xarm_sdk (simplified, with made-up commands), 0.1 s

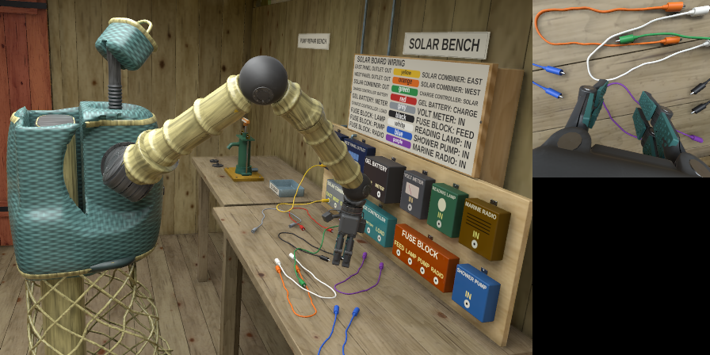R 678 -429 106, -8 6 -99, 52 85 1, 54. Base. Camera -95 -1675 726, 36 90 -26, 93 -36 5
arm.set_servo_cartesian([677.9, -429.2, 106.0, 179.2, -5.8, 148.6])
arm.set_gripper_position(408)
base.move(0.0, 0.0, 0.0)

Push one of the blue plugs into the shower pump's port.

arm.set_servo_cartesian([666.2, -469.7, 103.4, 179.6, -5.6, 126.0])
